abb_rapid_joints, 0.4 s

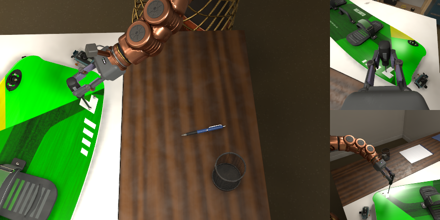R joints -77 18 25 11 85 -21 88, 745 305 211, 79 -38 -48, -37 -92 11, 27. Torso joints 521. Camera 953 839 1082, -32 -33 -89, -70 72 -1
MoveAbsJ [-76.9,17.7,25.4,11.2,84.8,-20.8,88.0], vmax, fine, tool0;
g_MoveTo 26.8;
Set_torso [521.2];

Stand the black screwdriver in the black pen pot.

MoveAbsJ [-76.6,17.5,25.3,11.2,85.1,-20.7,87.5], vmax, fine, tool0;
g_MoveTo 1.1;
